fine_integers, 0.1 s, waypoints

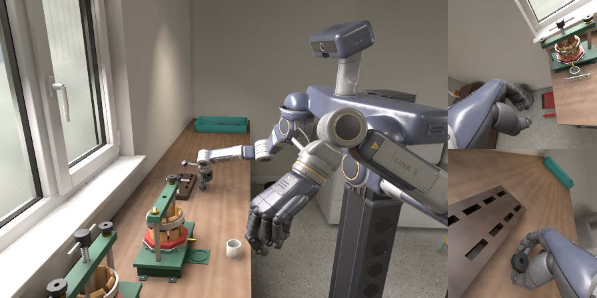R 370 -691 19, 0 0 -100, -19 -98 0, 41, tips 15 19 125, 24 75 126, 6 74 125, -10 40 66, -21 39 59. L 396 379 404, 0 0 -100, -98 -17 0, 16, tips 15 -31 125, 24 -63 125, 6 -63 125, -10 -41 66, -21 -39 60. Base. Camera 576 818 735, -20 -93 -31, -98 21 1
36961,-69109,1881,31269,-2951,25,4088,1494,1871,12467,2417,7482,12555,639,7436,12529,-981,3967,6609,-2138,3881,5929,39647,37942,40406,-24041,20177,-11,1632,1524,-3128,12483,2388,-6253,12530,605,-6265,12518,-978,-4063,6575,-2109,-3898,5952,0,0,0

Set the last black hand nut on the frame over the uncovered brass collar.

36963,-69102,1874,31252,-2773,57,3493,1491,2172,12468,2419,7025,12576,640,7069,12529,-982,3966,6614,-2119,3883,5939,39578,37993,40416,-24047,20182,-24,1660,1537,-3195,12485,2386,-6259,12529,605,-6417,12521,-982,-4068,6589,-2079,-3893,5945,-6,-18,1
